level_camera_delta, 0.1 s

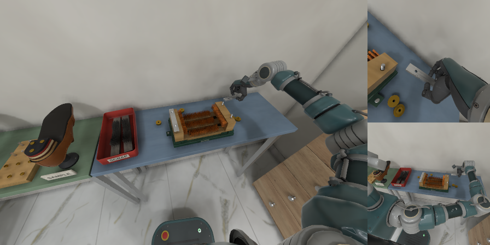R 283 416 551, 0 100 0, -37 0 93, 9, tips 18 30 107, 18 62 108, 7 45 63, -10 42 56, -22 42 51. Base. Camera 1299, 0 75 66, 100 0 0

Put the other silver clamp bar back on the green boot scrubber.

R477452468500453500491t500504498i501493497m500500500r500500500l500500500 B500500500
